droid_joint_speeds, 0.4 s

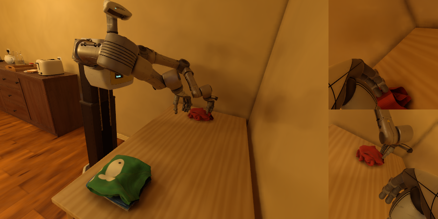R joints 87 47 -98 125 50 -38 50, 525 34 963, -1 0 -100, 41 91 0, 53, tips 13 16 134, 25 85 136, 6 85 135, -11 86 131. L joints 57 61 -82 97 46 -91 136, 646 443 836, 1 3 -100, -20 -98 -3, 39, tips 14 -23 134, 25 -78 135, 6 -78 135, -11 -79 132. Torso joints 742. Base. Camera 777 -768 1313, -37 84 -39, 90 43 8

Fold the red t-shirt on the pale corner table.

[0.00, 0.00, 0.00, 0.00, 0.00, 0.00, 0.00, 0.49, 0.000, 0.000, 0.000, 0.000, 0.000, 0.000, 0.000, 0.000, 0.000, 0.000, 0.000, 0.000, 0.02, -0.16, -0.06, -0.01, -0.08, -0.21, 0.16, 0.61, 0.000, 0.000, 0.000, 0.000, 0.000, 0.000, 0.000, -0.003, 0.000, 0.000, 0.000, 0.000, 0.001, 0.000, 0.000, 0.000]
